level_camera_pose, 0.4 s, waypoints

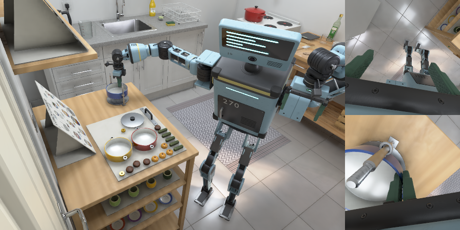R -310 891 1455, 0 100 0, 12 0 99, 4. L 513 534 740, 0 100 0, -85 0 53, 110. Base. Camera 970, 4 62 79, 100 -6 0
R422723614500600500512500599004 L628634435500600500415500553110 B500500500

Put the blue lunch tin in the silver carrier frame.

R422733614500600499512501599000
